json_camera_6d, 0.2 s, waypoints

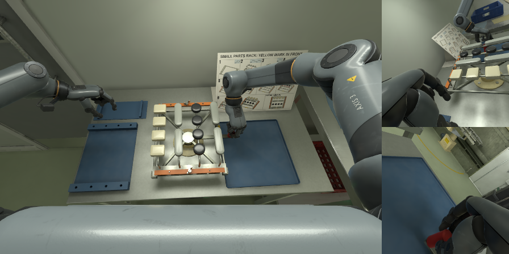R 183 13 746, -14 52 84, 32 83 -46, 15, tips 18 33 123, 25 65 125, 6 65 125, -14 43 56. L -323 -63 641, 23 58 78, -76 61 -23, 24, tips 17 -18 124, 26 -74 125, 6 -44 75, -13 -40 66. Base. Head 0 60. Camera 754, 0 -50 -86
{"right": {"position": [0.183, 0.013, 0.746], "rotation": [0.936, -0.210, 0.283, 0.324, 0.828, -0.458], "gripper": 0.015, "thumb": [0.018, 0.033, 0.123], "index": [0.025, 0.065, 0.125], "middle": [0.006, 0.065, 0.125], "ring": [-0.014, 0.043, 0.056]}, "left": {"position": [-0.323, -0.063, 0.641], "rotation": [0.605, 0.538, -0.586, -0.761, 0.608, -0.228], "gripper": 0.024, "thumb": [0.017, -0.018, 0.124], "index": [0.026, -0.074, 0.125], "middle": [0.006, -0.044, 0.075], "ring": [-0.013, -0.040, 0.066]}, "base": [0.000, 0.000, 0.000], "head": [-0.002, 1.046]}

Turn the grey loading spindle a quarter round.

{"right": {"position": [0.176, 0.011, 0.748], "rotation": [0.935, -0.208, 0.288, 0.324, 0.833, -0.449], "gripper": 0.001, "thumb": [0.018, 0.035, 0.123], "index": [0.025, 0.064, 0.125], "middle": [0.006, 0.064, 0.125], "ring": [-0.013, 0.043, 0.056]}, "left": {"position": [-0.325, -0.064, 0.642], "rotation": [0.605, 0.537, -0.588, -0.761, 0.608, -0.227], "gripper": 0.024, "thumb": [0.017, -0.018, 0.124], "index": [0.026, -0.074, 0.125], "middle": [0.006, -0.044, 0.075], "ring": [-0.013, -0.041, 0.066]}, "base": [0.000, 0.000, 0.000], "head": [-0.001, 1.046]}
